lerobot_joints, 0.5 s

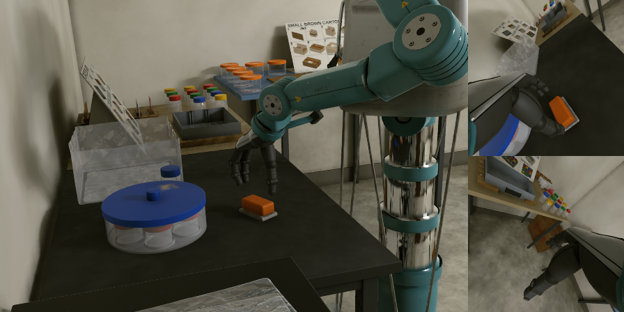R joints -22 44 23 112 49 -59 0, 356 -466 942, 0 0 -100, 100 0 0, 96, tips 15 -12 123, 21 106 124, 4 106 125. L joints -52 34 18 126 45 -38 -15, 213 357 870, 0 0 -100, -96 29 0, 78, tips 15 0 125, 24 -93 126, 6 -93 125. Torso joints 425. Base. Camera -342 1220 1262, 55 -78 -31, -83 -56 -6
{"right_j1.pos": -22.4, "right_j2.pos": 44.3, "right_j3.pos": 23.2, "right_j4.pos": 111.9, "right_j5.pos": 48.8, "right_j6.pos": -59.1, "right_j7.pos": 0.0, "right_grip.pos": 100, "right_thumb_x.pos": 15.0, "right_thumb_y.pos": -12.0, "right_thumb_z.pos": 123.1, "right_index_x.pos": 21.2, "right_index_y.pos": 105.6, "right_index_z.pos": 124.3, "right_middle_x.pos": 4.0, "right_middle_y.pos": 106.3, "right_middle_z.pos": 125.3, "left_j1.pos": -51.7, "left_j2.pos": 34.2, "left_j3.pos": 18.2, "left_j4.pos": 125.8, "left_j5.pos": 45.1, "left_j6.pos": -38.3, "left_j7.pos": -15.3, "left_grip.pos": 81, "left_thumb_x.pos": 14.9, "left_thumb_y.pos": -0.1, "left_thumb_z.pos": 124.6, "left_index_x.pos": 24.2, "left_index_y.pos": -92.9, "left_index_z.pos": 125.5, "left_middle_x.pos": 6.2, "left_middle_y.pos": -93.2, "left_middle_z.pos": 125.5, "t1.pos": 424.9, "forward.pos": 0.0, "left.pos": 0.0, "turn_left.pos": 0.0}

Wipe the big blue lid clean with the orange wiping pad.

{"right_j1.pos": -22.4, "right_j2.pos": 44.3, "right_j3.pos": 23.2, "right_j4.pos": 112.0, "right_j5.pos": 48.8, "right_j6.pos": -59.2, "right_j7.pos": 0.0, "right_grip.pos": 100, "right_thumb_x.pos": 15.0, "right_thumb_y.pos": -12.0, "right_thumb_z.pos": 123.1, "right_index_x.pos": 21.2, "right_index_y.pos": 105.6, "right_index_z.pos": 124.3, "right_middle_x.pos": 4.0, "right_middle_y.pos": 106.3, "right_middle_z.pos": 125.3, "left_j1.pos": -47.1, "left_j2.pos": 32.8, "left_j3.pos": 12.5, "left_j4.pos": 117.1, "left_j5.pos": 45.4, "left_j6.pos": -33.4, "left_j7.pos": -20.1, "left_grip.pos": 65, "left_thumb_x.pos": 15.0, "left_thumb_y.pos": -6.8, "left_thumb_z.pos": 124.6, "left_index_x.pos": 24.2, "left_index_y.pos": -85.0, "left_index_z.pos": 125.5, "left_middle_x.pos": 6.1, "left_middle_y.pos": -83.6, "left_middle_z.pos": 125.5, "t1.pos": 424.4, "forward.pos": 0.0, "left.pos": 0.0, "turn_left.pos": 0.0}
